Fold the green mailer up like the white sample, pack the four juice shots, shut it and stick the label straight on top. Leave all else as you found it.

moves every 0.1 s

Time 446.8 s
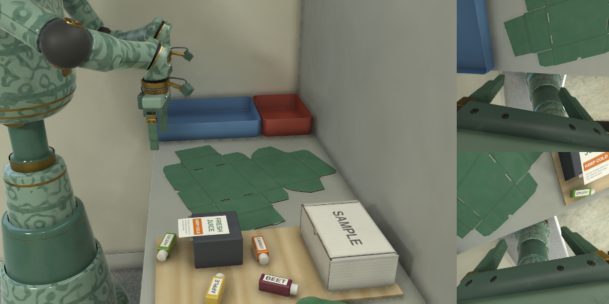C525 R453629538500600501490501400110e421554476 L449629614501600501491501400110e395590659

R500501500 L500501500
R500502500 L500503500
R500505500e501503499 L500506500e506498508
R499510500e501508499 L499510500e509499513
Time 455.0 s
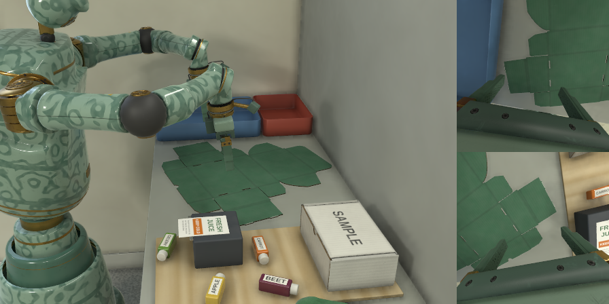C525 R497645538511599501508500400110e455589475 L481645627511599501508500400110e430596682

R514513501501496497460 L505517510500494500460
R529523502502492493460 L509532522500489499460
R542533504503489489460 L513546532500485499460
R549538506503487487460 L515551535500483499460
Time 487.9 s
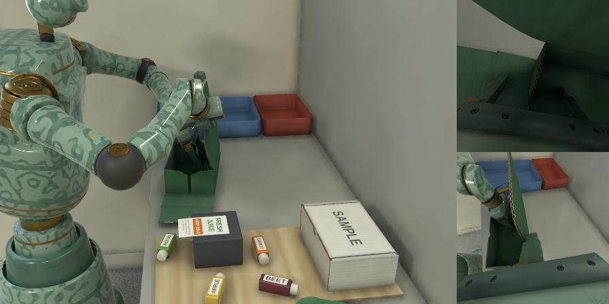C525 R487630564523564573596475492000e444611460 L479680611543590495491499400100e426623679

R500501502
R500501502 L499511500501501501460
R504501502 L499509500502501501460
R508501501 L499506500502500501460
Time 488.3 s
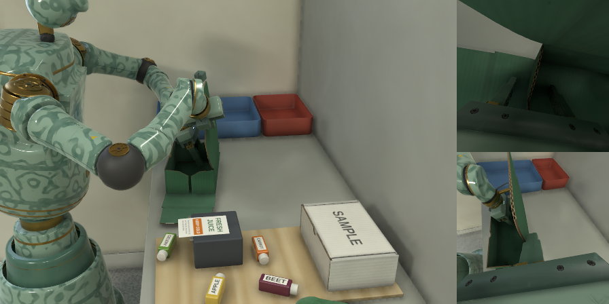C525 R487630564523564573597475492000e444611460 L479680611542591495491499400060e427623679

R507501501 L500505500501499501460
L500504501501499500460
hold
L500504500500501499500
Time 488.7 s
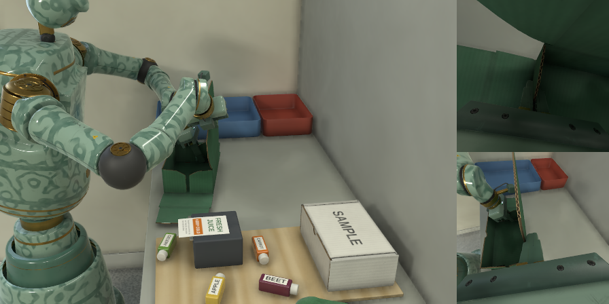C525 R489629564522564573597475492000e444611460 L479680611540591496492499400003e427622678

hold
hold
R500491489
R501482474500502502500
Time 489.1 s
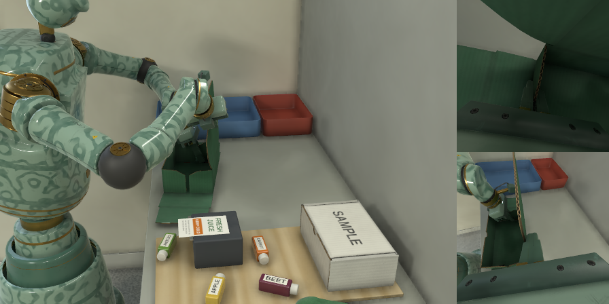C525 R489628563522564573597475492000e444610459 L479680611540591496492499400003e427622678

R499485456500509507500e479480470
R497497445501517514500
R494510440502524520500 L500502500498500499500
R491522440502529524500 L500501500495500499500
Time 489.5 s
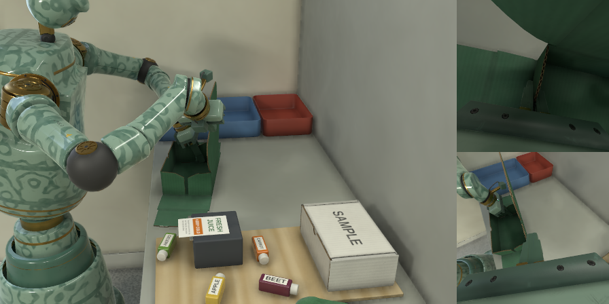C525 R488625541526567569595493471000e431604446 L479680611540591496491500400002e427623678

R487530446502532527500 L500499501492499499500
R484535454502535528500 L500496501489499499500
R481539465503536529500 L500494501488500500500
R478540473503536530500 L500494501488500501500
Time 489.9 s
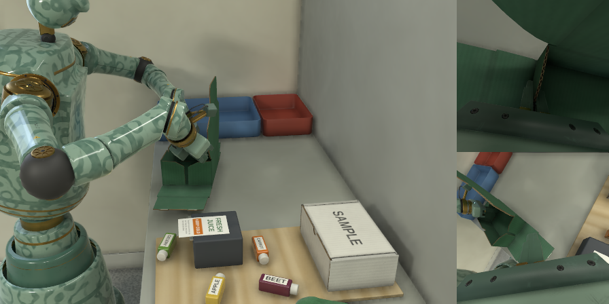C525 R481638522530575559566529430000e415602436 L479678611541590484492486401002e422622683

R476541477502536530500 L500496501490500501500
R476539479502535529500 L500498501493500500500
R479535481502531525500
R484527486502524519500
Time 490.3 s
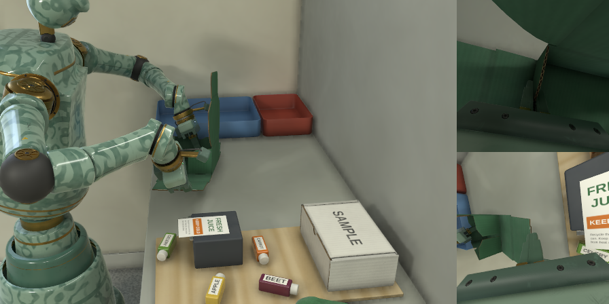C525 R471654513524583550509549413000e408602433 L479677611540588475492476403002e419622686

R491516492501514511500
hold
hold
hold
hold
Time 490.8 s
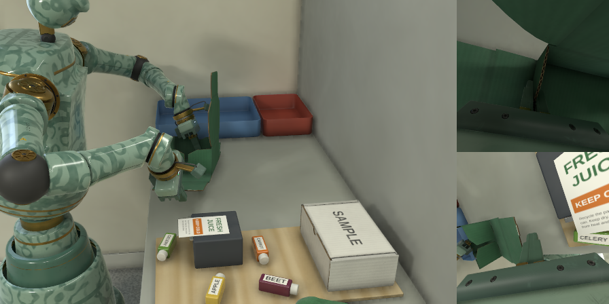C525 R469658511522585548493550414000e407602433 L479677611540588475492476403002e419622686

R499501500
R499501499
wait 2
L500501499499500500500
hold
R500503501
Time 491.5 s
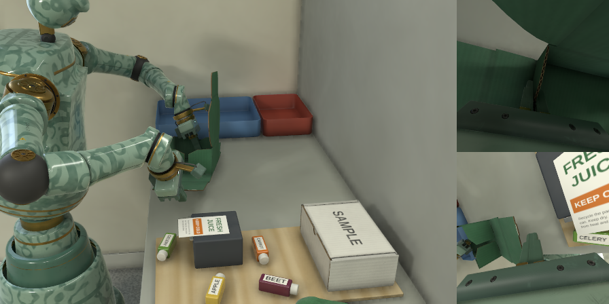C525 R469658511522585548494550414000e407602433 L479677611539588475492476403002e419622686

R500514508 L499501500
R501527517
R502531523500501501500
R502525523
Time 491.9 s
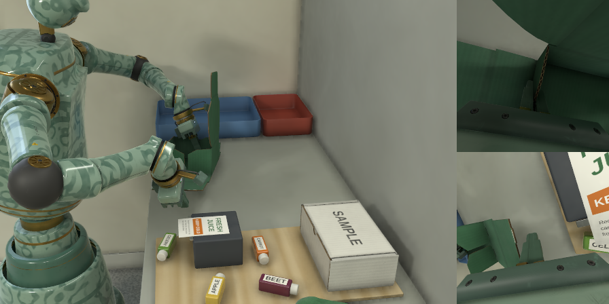C525 R470667517521585548493550414000e413607435 L479677611539588475492476403002e419622686

R500504518 L500501500500500499500
R499482513e509494504 L499501500502500499500
R499473513e509490503 L499503499505500500500
R500476516e513494507 L499504499508500500500
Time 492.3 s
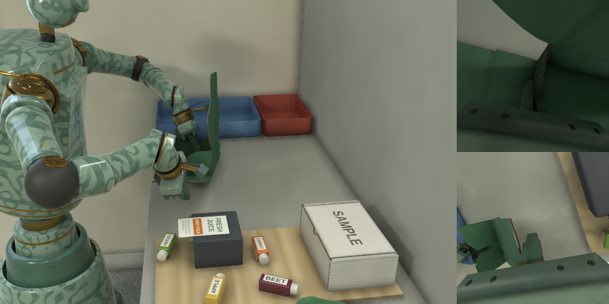C525 R470662524521585548492550414000e418607438 L479677611540589478492479402002e420622685

R501487521e517498509 L500506499510500499500
R500495525e520503513 L500506499512501499500
R497501528e522506516 L500506498512501499500
R495503529 L500504498510501499500
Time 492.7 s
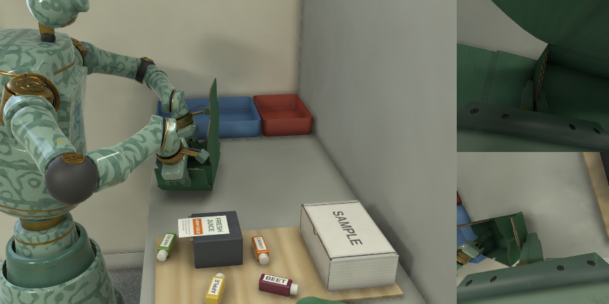C525 R470659534521585548492550414000e426608443 L479679610541591492491495401002e426623680

R495503519 L499503500506500499500
hold
R499501501
hold
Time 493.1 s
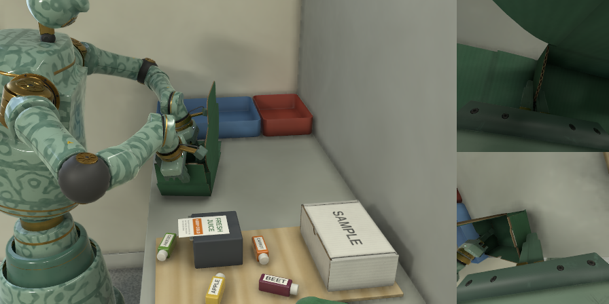C525 R469659539521585548492550414000e429610445 L479679611542591496491500400002e427623678

R500500502500500500540 L500502499
R499497512500501499540
R498494524500501499540
R500493532501501500518
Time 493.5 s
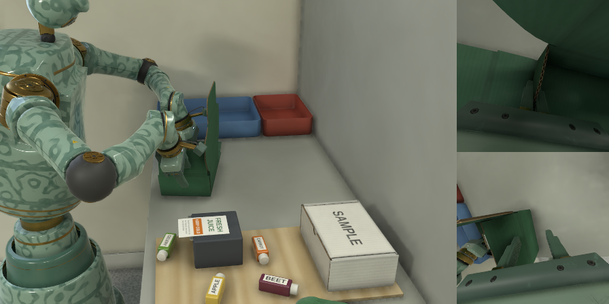C525 R469658544522585547492550414052e434610449 L479679610542591496491500400002e427623678

R502496534502501500500 L500502501501499500500
R504504533505501498500
R504511531506501496500
R504515523498503494500
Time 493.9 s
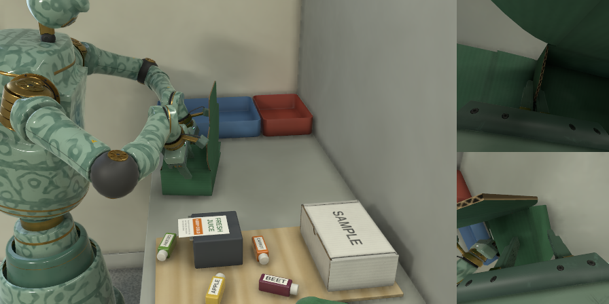C525 R471658557525582551492554417058e441615458 L479680611541591496492500400002e427623678

R504514515489505491500
R503512508483506489500
R502511503480506488500
R502511501478505489500
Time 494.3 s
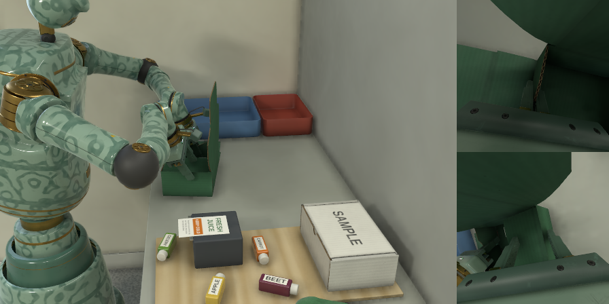C525 R472663561539587530491537407058e451616472 L479680611541591497492501400002e428623678

R503513500477503491500
R502516497477502492500
R501520492478501494500
R500524487485501497500
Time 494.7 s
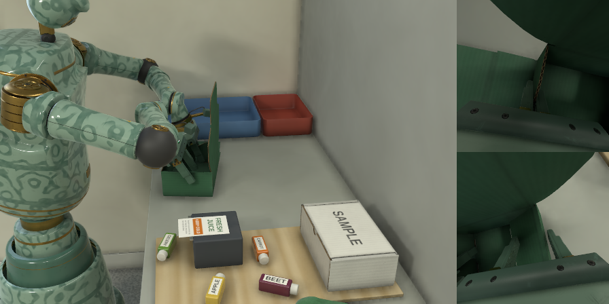C525 R473669560550587501490506401058e458613489 L479680611541591497492501400002e428623678

R499525484493500500500
R499518487
R499508494499500500500
R500503498499500500500
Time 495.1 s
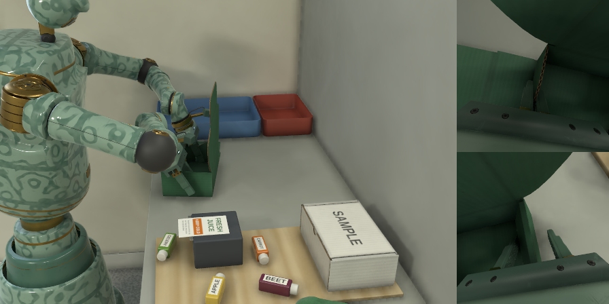C525 R473676556550586495490501401058e457616488 L479680610541591497491500400002e428623678

hold
hold
R499502499500500500460
R500502500500500500460
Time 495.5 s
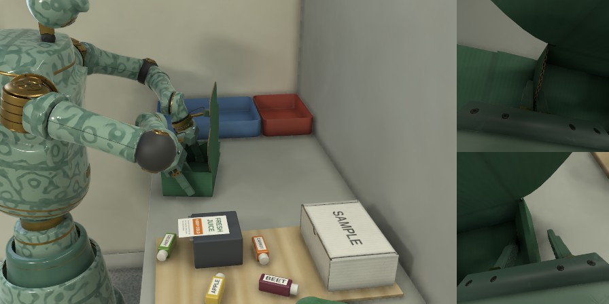C525 R472676556550587495490500400047e457616488 L479680610541591497491500400002e428623678

R500501500499500500460
R500501497499500500490
R499503497498501500490
R499502498497501500490
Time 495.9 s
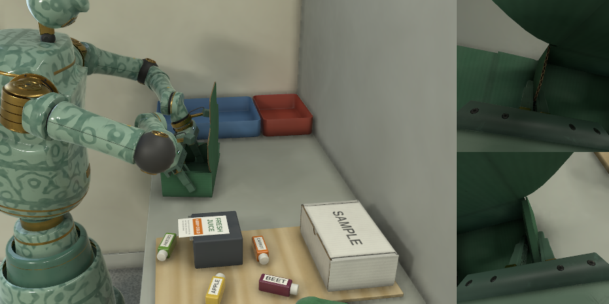C525 R472676556550587498490503401022e456616487 L478680610541591496491500400002e428623678

R500501498496500500490
R500501498496500500490
R500501498
hold
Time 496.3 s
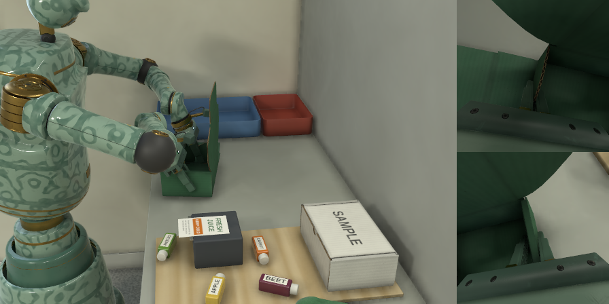C525 R472675556550586497490503401020e457616487 L478680610541591495491499400002e427623678

R500501498
hold
hold
hold
